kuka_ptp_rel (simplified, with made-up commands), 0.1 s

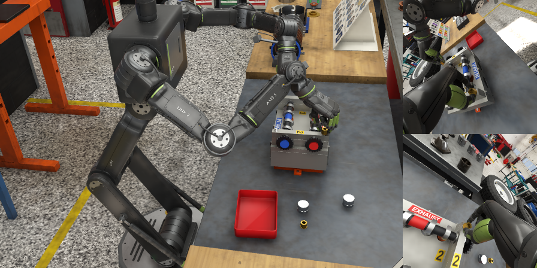R joints 55 17 -43 90 21 -94 45, 598 -107 169, 0 0 -100, 99 -10 0, 3, tips 16 34 123, 15 61 125, 6 44 72, -10 40 64, -21 40 58. L joints 67 46 -66 105 93 -68 -28, 449 110 168, 0 1 -100, -16 99 1, 2, tips 14 -35 123, 16 -61 125, 6 -43 72, -10 -40 63, -21 -40 58. Torso joints 462. Base. Camera 560 -1371 1026, -23 79 -57, 97 22 -7

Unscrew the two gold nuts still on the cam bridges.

R: PTP_REL {A1 0.38, A2 1.78, A3 0.50, A4 -1.39, A5 6.97, A6 4.30, A7 -10.28}
R: GRIP(0.0)
R: SET_middle({middle_x 0.0, middle_y 0.0, middle_z -1.3})
R: SET_ring({ring_x 0.0, ring_y -0.3, ring_z -1.2})
L: PTP_REL {A1 -3.09, A2 0.02, A3 2.97, A4 4.17, A5 -9.71, A6 -1.69, A7 14.38}
L: GRIP(0.0)
L: SET_middle({middle_x 0.0, middle_y 0.0, middle_z -1.0})
L: SET_ring({ring_x 0.0, ring_y 0.1, ring_z -0.9})
L: SET_little({little_x -0.1, little_y -1.0, little_z -0.8})
